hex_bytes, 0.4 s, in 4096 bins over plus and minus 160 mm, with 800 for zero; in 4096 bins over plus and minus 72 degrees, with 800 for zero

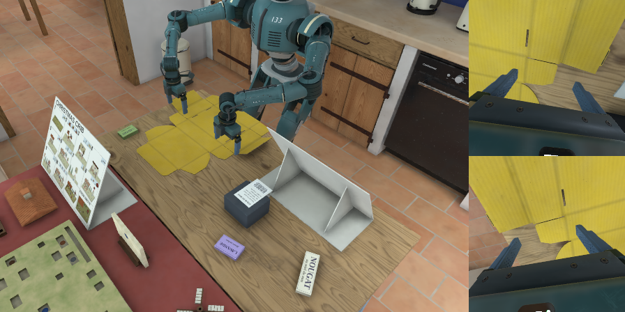R -256 956 1328, 3 100 -4, 66 -5 -75, 110. L -26 956 1070, -2 100 5, 67 5 -74, 110. Base. Camera 1816, 0 69 72, 100 0 0

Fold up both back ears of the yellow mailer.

7E389087B8008008000007DD772874800800800000800800800
